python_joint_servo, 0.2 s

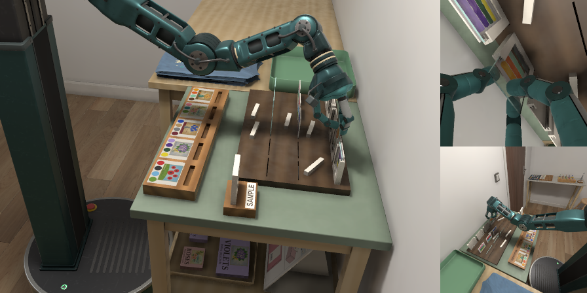R joints 15 54 63 -30 -77 -125, 699 -213 104, 29 -3 -96, -35 93 -13, 20, tips 0 -27 152, 0 0 146, -24 14 153. Torso joints 561. Base. Camera 376 -1119 649, 4 83 -56, 100 -2 3
arm.servo_j([0.262, 0.949, 1.102, -0.517, -1.346, -2.179])
arm.gripper.move(0.020)
arm.move_thumb(0.000, -0.027, 0.152)
arm.move_index(0.000, 0.000, 0.146)
arm.move_middle(-0.024, 0.014, 0.153)
torso.move(0.561)
base.move(0.000, 0.000, 0.000)

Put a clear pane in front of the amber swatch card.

arm.servo_j([0.260, 0.950, 1.094, -0.520, -1.342, -2.175])
arm.gripper.move(0.021)
arm.move_thumb(0.000, -0.028, 0.152)
arm.move_index(-0.004, -0.003, 0.142)
arm.move_middle(-0.021, 0.012, 0.153)
